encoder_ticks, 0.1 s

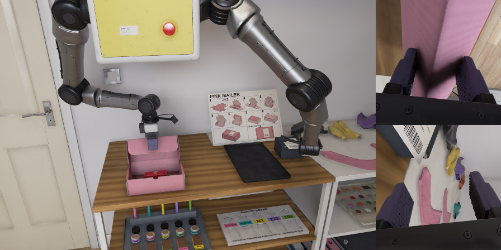R joints -33 40 -3 62 53 33 -89, 215 -646 133, 87 -37 -34, 33 -8 94, 76. L joints 33 23 -108 117 26 -86 23, 151 41 190, -1 0 -100, -99 -12 1, 54. Torso joints 740. Base. Camera -875 -98 677, 93 -1 -37, -2 -100 -3
1677,2508,2019,2758,2656,2424,1030,76,2429,2312,822,3384,2339,1075,2308,54,740,0,0,2048

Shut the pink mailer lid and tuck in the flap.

1676,2508,2019,2759,2657,2424,1031,76,2394,2291,785,3349,2254,1070,2342,54,740,0,0,2048
